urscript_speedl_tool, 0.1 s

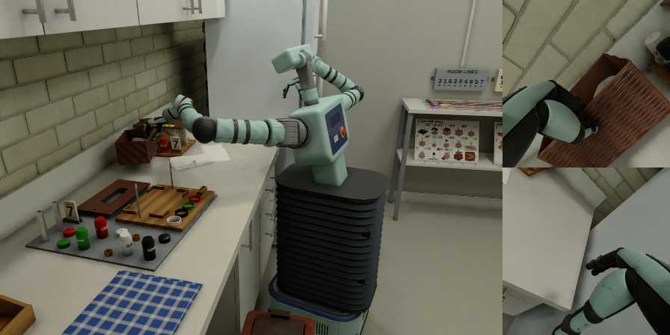R 218 447 2065, 0 100 0, -89 0 46, 81, tips 13 -10 103, 18 89 104, 3 90 105. L -428 512 1581, -29 96 -2, 96 29 5, 0, tips 13 -35 103, 17 -44 105, 4 -45 105. Base. Camera 640, 0 38 93, 100 1 0

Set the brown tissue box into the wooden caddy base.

speedl(in_tool([0.000, 0.000, 0.000, 0.00, 0.00, 0.00]), a=5) # right
rq_move(0) # right
set_thumb([0.000, 0.000, 0.000]) # right
set_index([0.000, 0.000, 0.000]) # right
set_middle([0.000, 0.000, 0.000]) # right
speedl(in_tool([-0.016, -0.010, -0.228, 0.00, 0.00, 0.00]), a=5) # left
rq_move(255) # left
set_thumb([0.000, 0.000, 0.000]) # left
set_index([0.000, 0.000, 0.000]) # left
set_middle([0.000, 0.000, 0.000]) # left
set_base([0.000, 0.000, 0.00])
